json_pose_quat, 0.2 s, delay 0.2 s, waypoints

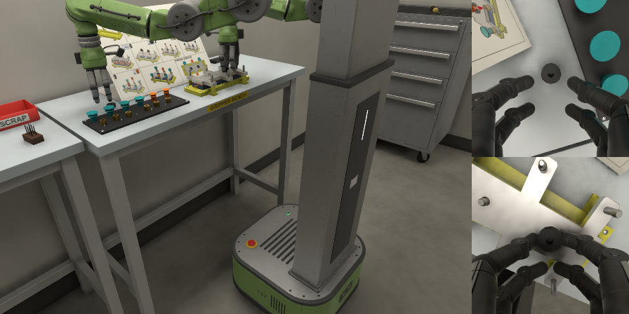R 358 7 921, 0 0 -100, 52 -85 0, 21, tips 19 -19 147, 18 18 147, -18 11 144, -18 -11 143. L 480 452 908, 0 0 -100, -91 42 0, 37, tips 18 26 147, 18 -27 147, -18 -26 147, -18 27 147. Base. Camera -509 877 1258, 60 -62 -51, -72 -69 -2
{"right": {"position": [0.358, 0.007, 0.921], "rotation": [0.000, 0.963, 0.271, -0.002], "gripper": 0.021, "thumb": [0.019, -0.019, 0.147], "index": [0.018, 0.018, 0.147], "middle": [-0.018, 0.011, 0.144], "ring": [-0.018, -0.011, 0.143]}, "left": {"position": [0.480, 0.452, 0.908], "rotation": [0.001, 0.539, -0.843, 0.001], "gripper": 0.037, "thumb": [0.018, 0.026, 0.147], "index": [0.018, -0.027, 0.147], "middle": [-0.018, -0.026, 0.147], "ring": [-0.018, 0.027, 0.147]}, "base": [0.000, 0.000, 0.000]}

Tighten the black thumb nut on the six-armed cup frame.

{"right": {"position": [0.356, 0.012, 0.921], "rotation": [-0.001, 0.992, 0.124, -0.001], "gripper": 0.005, "thumb": [0.019, -0.001, 0.139], "index": [0.018, -0.007, 0.135], "middle": [-0.018, -0.005, 0.136], "ring": [-0.018, 0.004, 0.136]}, "left": {"rotation": [0.001, 0.542, -0.840, 0.002], "middle": [-0.018, -0.027, 0.147]}}
